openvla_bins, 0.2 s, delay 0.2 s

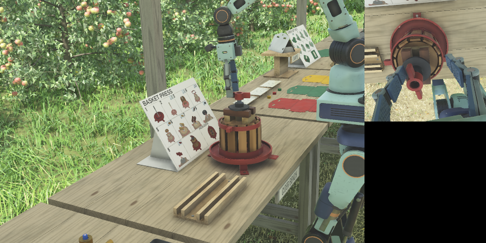R 193 -122 1735, 15 95 27, 33 -30 90, 84. Base. Camera 1509, -6 -95 -31

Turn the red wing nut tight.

146 124 137 130 127 132 155 128 128 128
